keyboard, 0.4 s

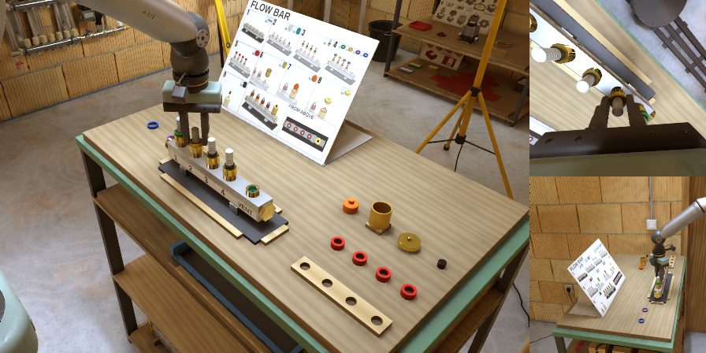R -134 536 857, 0 100 0, -100 0 2, 27. Base. Camera 668, 1 59 80, 100 -2 0

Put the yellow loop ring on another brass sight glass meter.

> z11
